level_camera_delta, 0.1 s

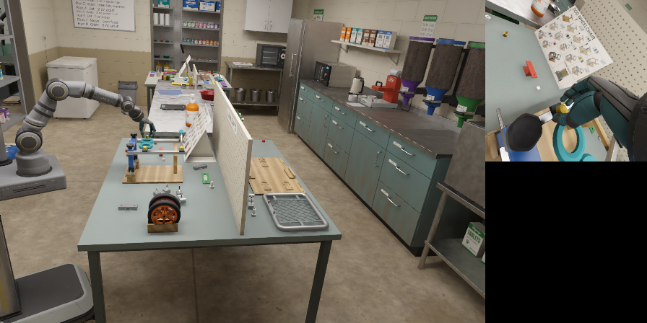R -472 633 1798, -1 100 2, 76 -1 64, 26, tips 13 20 105, 18 58 105, 3 59 105. Base. Camera 831, 3 38 92, 100 -8 0

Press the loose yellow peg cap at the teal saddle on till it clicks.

R500499500500500500502t500499500i500501500m500501500
